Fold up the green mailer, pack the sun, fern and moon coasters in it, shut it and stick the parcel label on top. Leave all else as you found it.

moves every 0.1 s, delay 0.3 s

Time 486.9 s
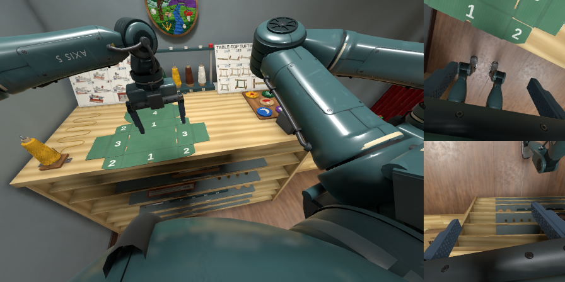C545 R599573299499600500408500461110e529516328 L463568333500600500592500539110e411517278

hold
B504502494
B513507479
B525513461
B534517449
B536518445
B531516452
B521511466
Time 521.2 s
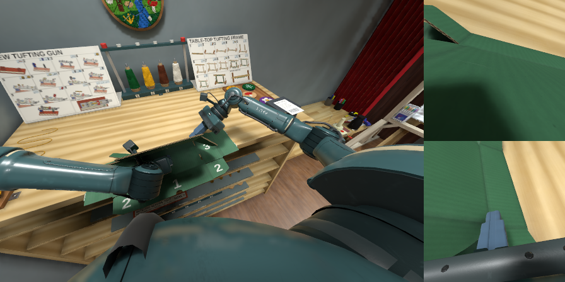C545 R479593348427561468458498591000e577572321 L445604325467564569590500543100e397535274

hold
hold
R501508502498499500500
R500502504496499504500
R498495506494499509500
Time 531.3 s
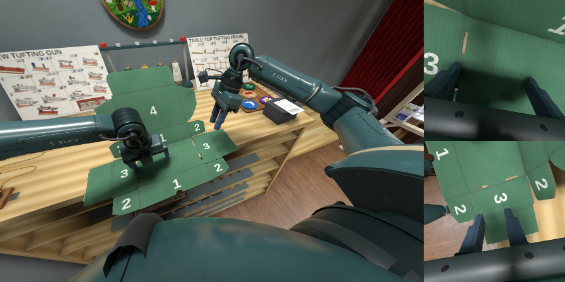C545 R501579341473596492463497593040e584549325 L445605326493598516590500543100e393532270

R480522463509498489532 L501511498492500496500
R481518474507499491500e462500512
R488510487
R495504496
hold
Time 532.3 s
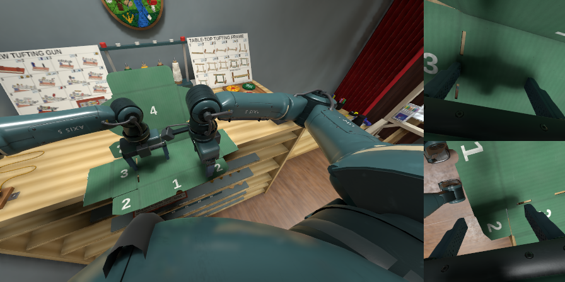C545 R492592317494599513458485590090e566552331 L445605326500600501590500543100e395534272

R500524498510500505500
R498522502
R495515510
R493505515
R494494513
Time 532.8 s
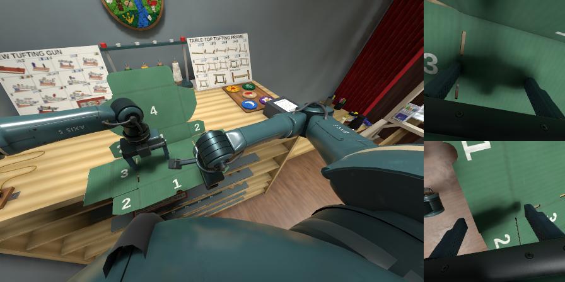C545 R492604315484593534461462584090e568559329 L445605326500600501590500543100e395534272

R496486508
R498483504
R498481505
R497480506
R496478508
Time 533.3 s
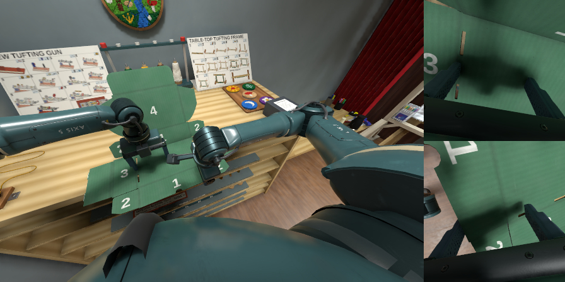C545 R490601319484593534460463584091e567557330 L444605326500600501590500543100e395534272

R495479511
R493480514
R492483517
R491485519
R491489521
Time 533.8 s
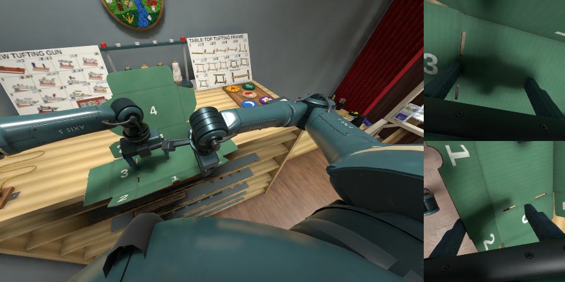C545 R488591322485593534460463584091e566552331 L444605326500600501590500543100e395534272

R490492523
R490497523
R489500524
R490504523
R491507522
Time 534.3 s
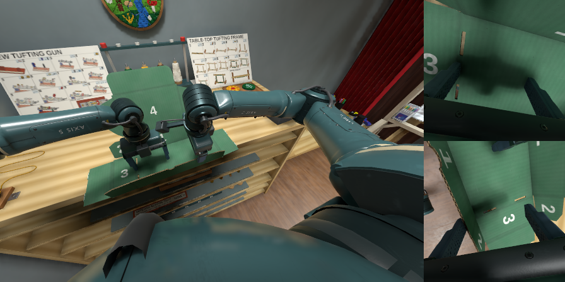C545 R484586332485593533460463584091e564549332 L444605326500600501590500543100e395534272

R492510519
R493512517
R494513514
R495513512
R497510508
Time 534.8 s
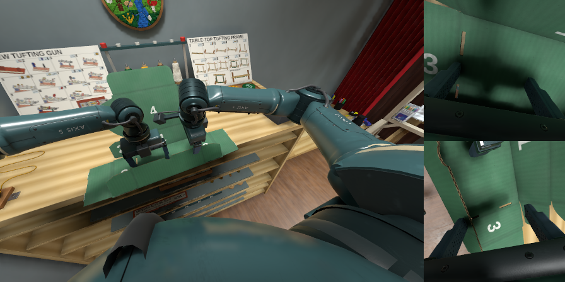C545 R480588341485593533461463584090e561550333 L445605326500600501590500543100e395534272

hold
hold
hold
hold
hold
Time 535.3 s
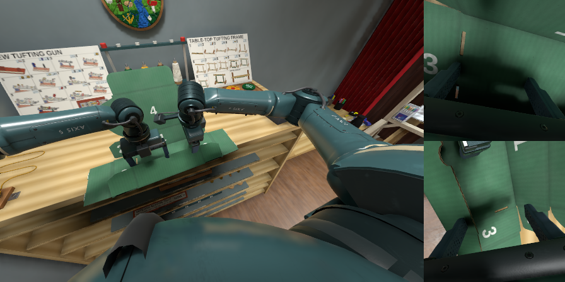C545 R478591343485593533460463584090e561551333 L444605327500600501590500543100e395534272

hold
hold
R501500499
R503496495
R505492490
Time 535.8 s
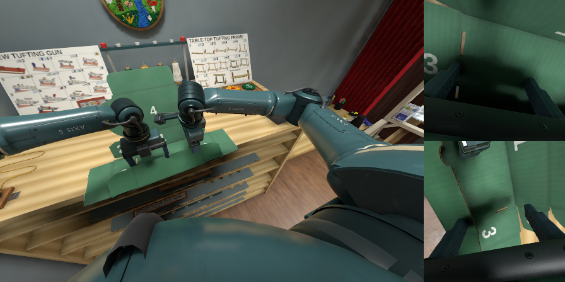C545 R478591343485593533460463584090e561551333 L444605326500600501590500543100e395534272

R507491486
R508493484
R507496485
R507499486
R506500487
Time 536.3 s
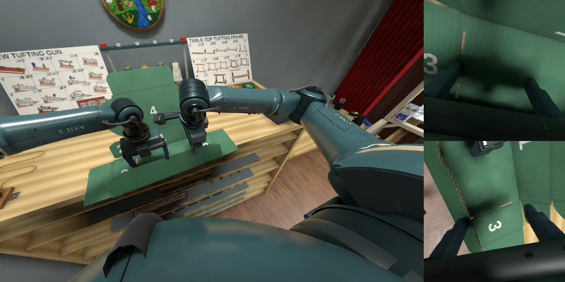C545 R482586337484593534461463584090e563549332 L445605326500600501590500543100e395534272

R506502487 L501514498
R507502488499500501460 L501512498
R511495489494499504460
R515486490489498507460
R520487490487498508460
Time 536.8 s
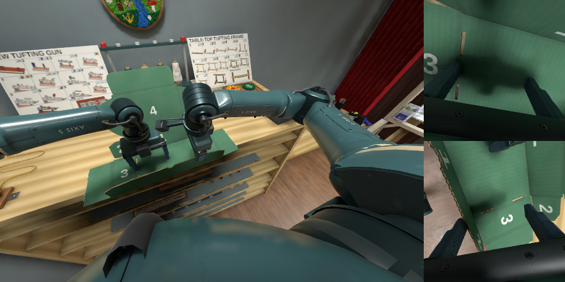C545 R485586329484593534461462584090e565549332 L445605326500600501590500543100e395534272

R523494489486497509460
R524500488486497509460
R525505488486497509460e548499474
R523511489487498509460
R520516492487498509465
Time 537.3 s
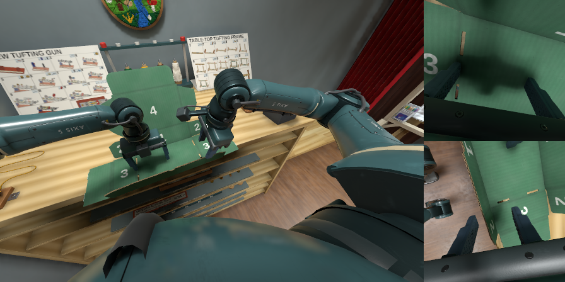C545 R496582323469594512462476589044e585549325 L445605326500600501590500543100e395534271

R514523496486497509500
R509528500486497509500
R505530502487498509500
R502528503488498508500
R501518503492499505500
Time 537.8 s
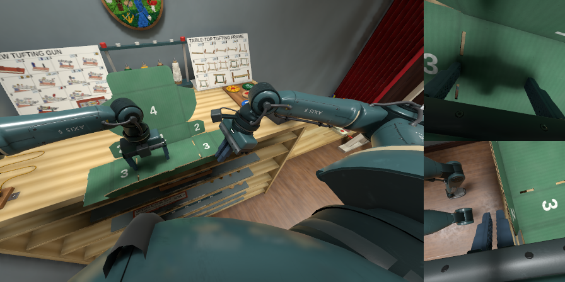C545 R505591318454588487459492591000e604550311 L445605326500600501590500543100e395534272

R500507502
hold
hold
hold
hold
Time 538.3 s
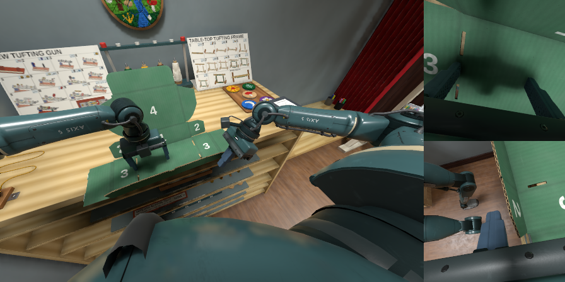C545 R506598319448582476458500591000e606552308 L445605326500600501590500543100e395534272

R500500500
hold
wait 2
R501497512
R501493523
R495490528
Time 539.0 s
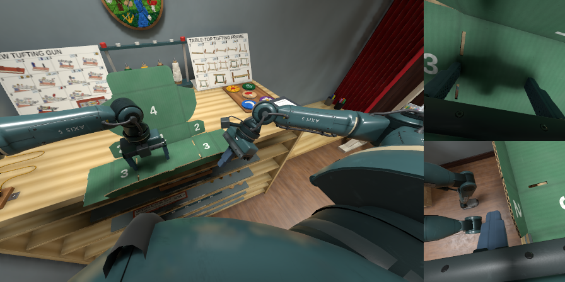C545 R506598319448582476458500591000e606552308 L445605326500600501590500543100e395534272

R489490527
R482490523
R477491517
R472492510
R470494504500500500500
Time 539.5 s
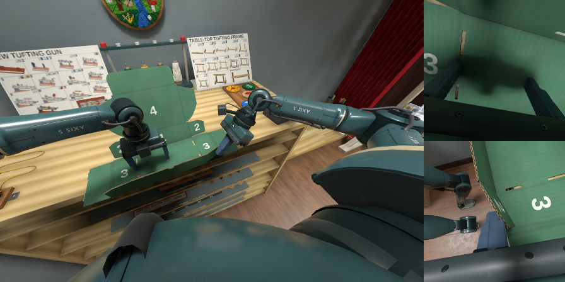C545 R502594331448582476458500591000e599554314 L445605326500600501590500543100e395534272

R471496497e478502514
R474499491e482501511
R478502486
R482504483
R486505481
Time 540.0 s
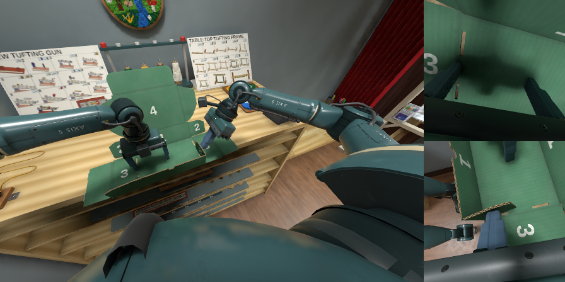C545 R488590332448582476458500591000e587556322 L445605326500600501590500543100e395534272

R490506482
R495505489
hold
hold
hold
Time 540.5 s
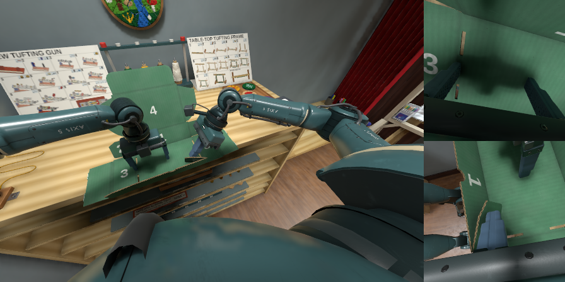C545 R482592323448582476458500591000e584558323 L445605326500600501590500543100e395534272

hold
hold
R500502501
hold
hold
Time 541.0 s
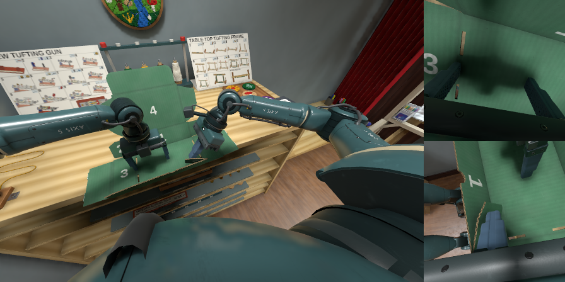C545 R482592323448582476458500591000e584558323 L445605326500600501590500543100e395534272

hold
R504498511
R509495520
R516494524
R521496521
R526500516
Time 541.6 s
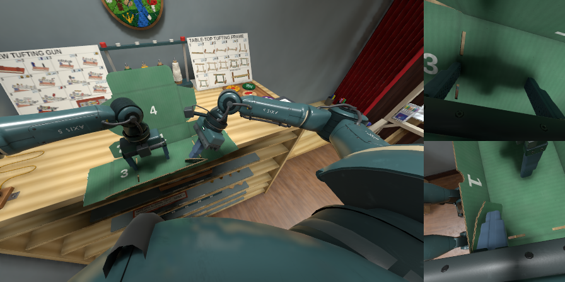C545 R483592326448582476458500591000e585557323 L445605326500600501590500543100e395534272

R529503512
R532504522499501503500
R533504536498502505500
R527504547497503506500
R518504551497503506500
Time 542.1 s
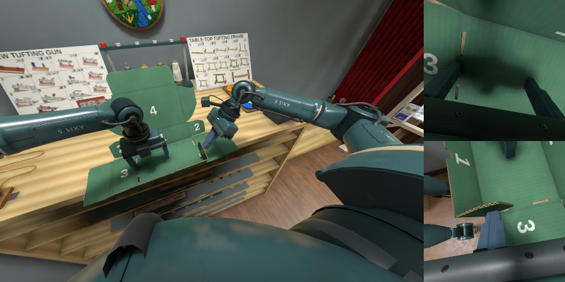C545 R496591334448582476458500591000e594555317 L445605326500600501590500543100e395534272

R504504553498503506500
R491505553498503506500
R481505552498503506500
R474506549498504506500
R466508540498504506500
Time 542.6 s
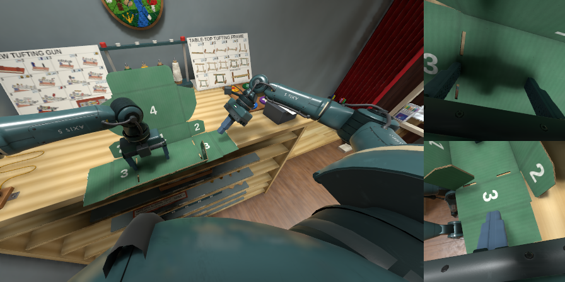C545 R505592360437574475463500593000e589557320 L445605326500600501590500543100e395534271

R459511528498503506500
R455514506498503506500
R457515487498504505500e489512498
R481506480499503503500
R507494480
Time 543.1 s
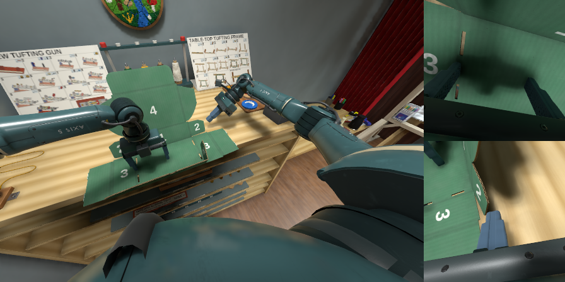C545 R489596380428565475468500595000e566562328 L445605326500600501590500543100e395534271

R517488479
R512486475
R504488475500504498500
R498490476500508495500
R491492477501509494500
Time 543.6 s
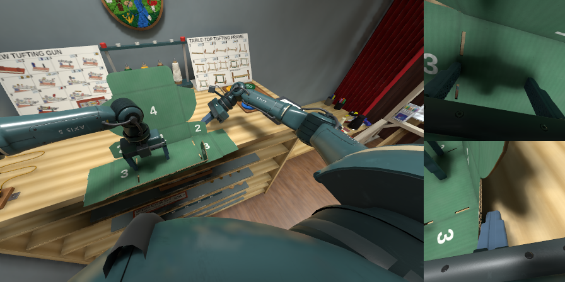C545 R486595368425562477471500596000e578563324 L444605326500600501590500543100e395534272

R486494479501510494500
R481497483500510495500
R478498486500510495500
R475501491500510494500
R473504495500510494500
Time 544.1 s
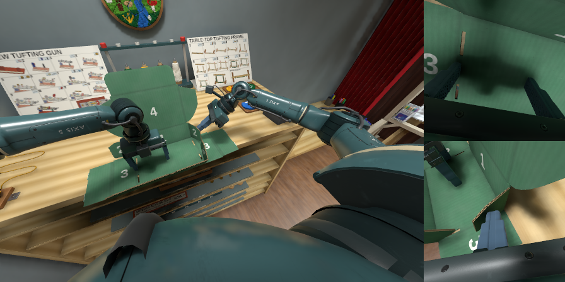C545 R483591356428568490486500599000e585559322 L445605326500600501590500543100e395534272

R473507501499510494500
R476508505499510495500
R485506506500507497500
R494503503
hold
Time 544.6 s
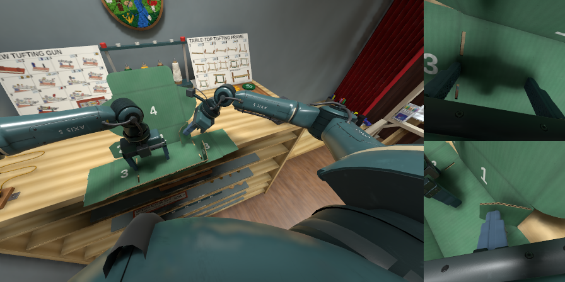C545 R470592353434575503504500600000e575558327 L445605326500600501590500543100e395534272

hold
R513497498499495500500
R525493496499491500500 L501509498
R532494500500493500500 L500496499
R530497506 L500480501499500499500
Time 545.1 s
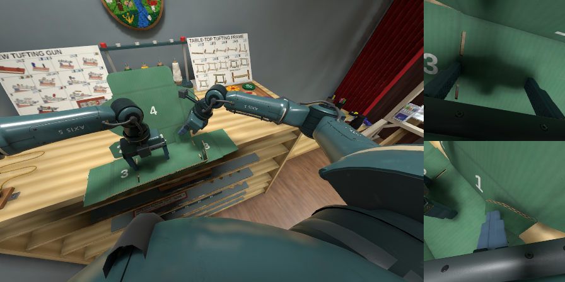C545 R467593354436576505508500600000e575558327 L445605326500600501590500543100e395534272

R527500512 L499465503499495497500
R523500515500499499500 L499460502498488495460e497480495
R515492508501497496500 L498461500497482492460
R508480496502494492500e496484506 L498463495496477490460
R501474487502493490500e491480509 L496470483496475489460
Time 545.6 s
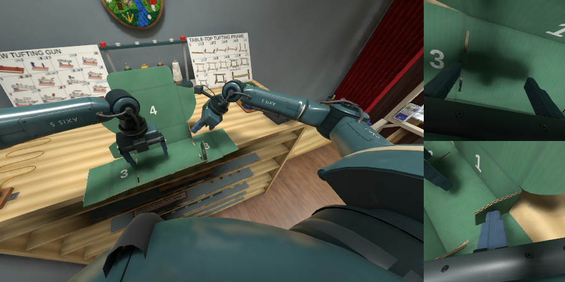C545 R483591356436577500500500600000e585556323 L444596326502600500588498548100e394529270

R495477483502493489500 L495480472496475489460
R488484481502493490500 L494490466496475489460
R483490479502493490540 L494496463496475489460
R480496478502492490540 L494499462496475490460
R479500479502492490540 L495500461496475489460
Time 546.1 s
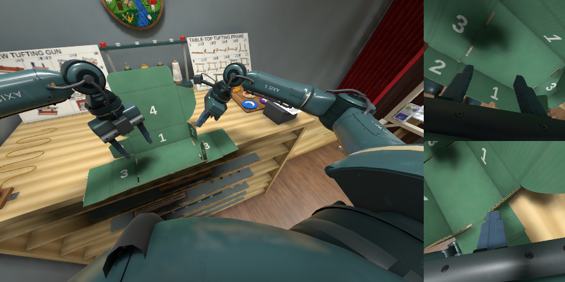C545 R485580352448585497489497599000e580548327 L443580318521598498559489580055e383525258

R480506481502493490540 L495500461496475489467
R481513483502493489540 L494502462495475489500
R486521488502493490540 L495510465495475489500
R491526493503493490540 L497519469496475489500
R496529496503493490532 L501527477496475490500e492512458
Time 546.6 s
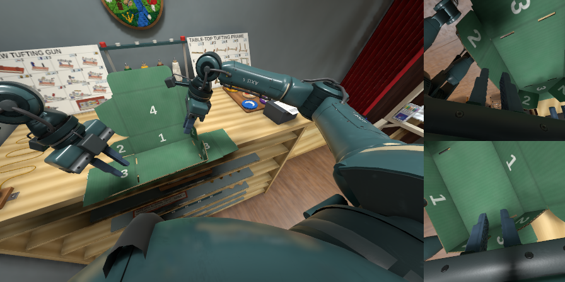C545 R474580341466594494475497597029e564545332 L440579298539592506514487598010e370529233

R498530498502493490500 L503532485496476490500
R499531499502492490500 L503530491496479491500
R499530499502493491500 L502523495497484493500
R499524499502496494500 L501512497
R501520500 L500505499500498499500
